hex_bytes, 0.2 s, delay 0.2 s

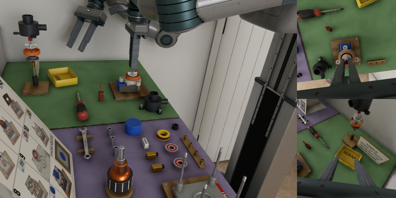R -261 350 1025, -33 79 -52, -84 0 54, 54. L -22 368 931, 0 100 0, -30 0 95, 12. Base. Camera 484, 5 48 88, 100 -10 0

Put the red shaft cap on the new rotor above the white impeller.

80080080080080080094E802803840800800800FFE800800800
